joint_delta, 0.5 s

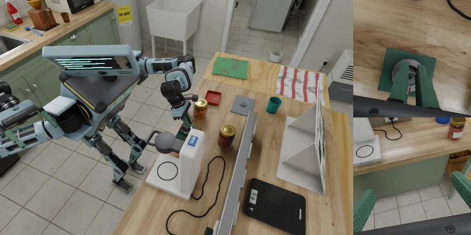R joints 135 121 -13 137 127 -99 -153, 182 -412 281, 84 -9 -53, -2 -99 13, 110. L joints 135 16 -80 96 -103 100 83, 559 35 102, 43 5 -90, 11 -99 0, 11. Torso joints 323. Base. Camera 829 -572 847, -33 60 -73, 87 49 0

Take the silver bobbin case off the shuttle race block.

L508499505478504502478489 B500500500
